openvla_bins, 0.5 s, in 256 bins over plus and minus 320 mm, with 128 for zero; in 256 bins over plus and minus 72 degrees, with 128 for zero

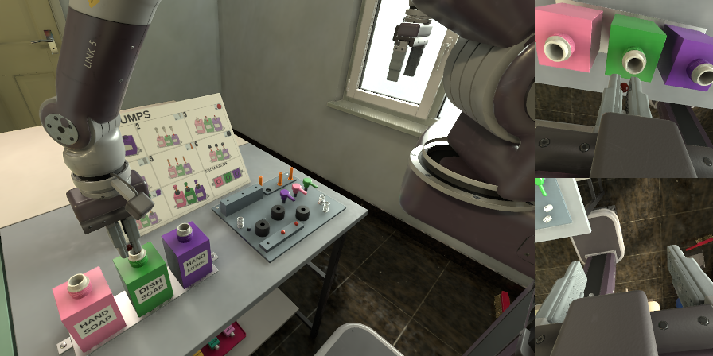R 372 -288 748, -4 83 56, 73 -35 58, 94. L -234 112 453, -4 83 56, 74 -35 57, 10. Base. Camera 519, 5 -83 -55

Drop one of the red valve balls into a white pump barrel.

128 128 128 128 128 128 255 102 142 118 128 128 128 20 128 128 128
